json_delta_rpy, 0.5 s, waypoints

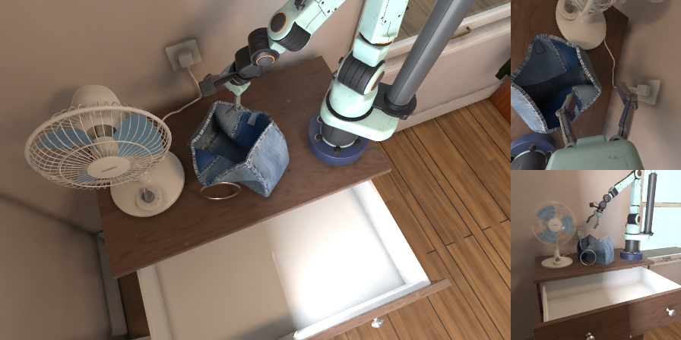R 154 -265 1206, 11 -53 -84, -22 -84 50, 66. Camera 491 11 1775, -34 -21 -92, -41 91 -6

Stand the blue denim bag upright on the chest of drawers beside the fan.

{"arm": {"position": {"x": 0.6, "y": 5.1, "z": 7.0}, "rotation": {"roll": 0.0, "pitch": 0.1, "yaw": -0.1}}}
